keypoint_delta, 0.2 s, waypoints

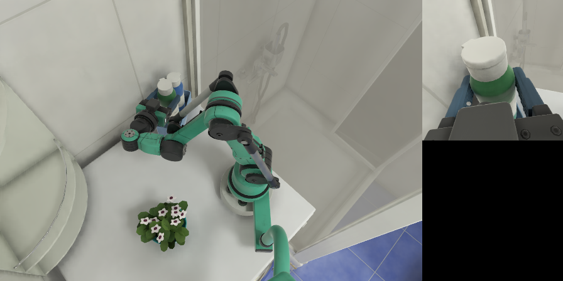R -106 650 481, 37 26 89, 92 0 -38, 49. Camera 819, 2 88 47, 100 -2 0

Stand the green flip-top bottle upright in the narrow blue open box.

R500538501510504495491503502
